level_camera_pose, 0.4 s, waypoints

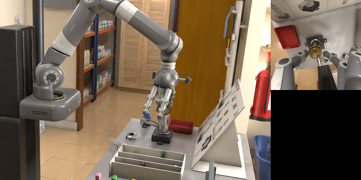R 152 463 1396, 0 100 0, -48 0 -88, 47, tips 0 -36 176, 30 116 165, 0 34 178, -30 124 158. Camera 604, 2 27 96, 100 -6 0
R538616599500600500452500412047t500500500i500500500m500500500r500500500

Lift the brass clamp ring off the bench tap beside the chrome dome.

R538616599500600500402500480046i500507494m500499500r500501499
